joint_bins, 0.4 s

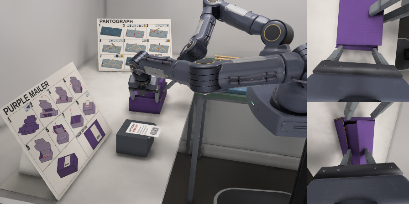R joints 35 67 50 116 -135 64 9, 533 -157 96, 64 -6 -77, 77 -7 64, 41. L joints 13 91 64 57 -65 64 -59, 594 -63 75, -5 -51 -86, -99 11 0, 91. Torso joints 529. Base. Camera 495 1273 677, 4 -91 -42, -100 -7 4

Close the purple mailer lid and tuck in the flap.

124 125 135 106 194 121 83 103 128 128 128 128 128 128 128 212 128 128 128 128
